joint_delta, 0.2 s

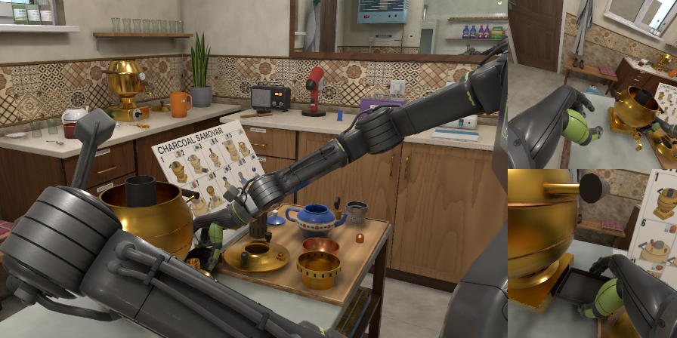R joints 60 27 -90 60 24 -27 100, 665 -135 796, 23 42 -88, 95 -31 10, 67, tips 15 6 124, 24 88 125, 6 88 125, -11 42 56, -22 42 51. L joints 35 35 3 80 76 -74 21, 590 295 1038, 7 -81 -58, -100 -9 0, 20, tips 15 -22 124, 15 -71 125, 6 -43 74, -10 -40 66, -21 -39 59. Torso joints 462. Base. Camera 250 688 1279, 30 -91 -28, -95 -32 0

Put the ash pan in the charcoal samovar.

R499499501499493500502485t501523498i499489500m500489499r500500500l500500500 L500500500500500500500499t500500500i500500500m500500499r500500500l500500500 B500500500
